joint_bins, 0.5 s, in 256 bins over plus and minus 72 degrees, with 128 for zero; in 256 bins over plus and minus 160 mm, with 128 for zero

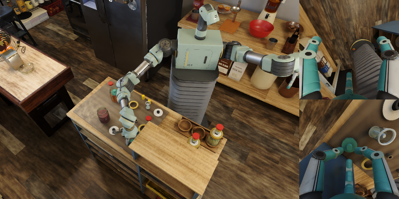R joints 64 44 -52 71 110 -125 -102, 572 -392 80, 0 0 -100, -96 26 0, 34, tips 0 -25 146, 21 12 146, -22 12 147. L joints 115 20 77 114 -82 -101 60, 163 586 281, 0 0 -100, 96 -27 0, 142, tips 0 82 147, 71 -41 147, -71 -41 147. Torso joints 383. Base. Camera 1137 -217 1221, -61 -6 -79, -8 100 -1

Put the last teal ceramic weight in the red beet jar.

122 126 130 125 120 136 121 61 128 128 128 128 128 128 128 128 128 128 128 128 128 128 128 128 255 128 128 128 128 128 128 128 128 128 128 128 128 128
